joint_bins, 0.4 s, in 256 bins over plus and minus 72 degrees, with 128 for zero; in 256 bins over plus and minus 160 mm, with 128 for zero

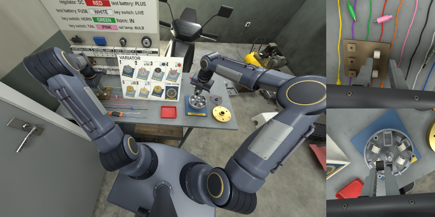R joints -2 46 33 81 -43 74 63, 515 -58 146, 0 0 -100, -29 -96 0, 13. L joints 36 31 -12 74 -8 61 -115, 403 583 93, 0 0 -100, -95 -31 0, 28. Torso joints 527. Base. Head 17 59. Camera 39 21 675, 50 15 -85, 29 -96 0

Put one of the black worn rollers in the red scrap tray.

112 131 128 144 126 118 155 25 128 128 128 128 128 128 128 66 129 128 128 128 128 128
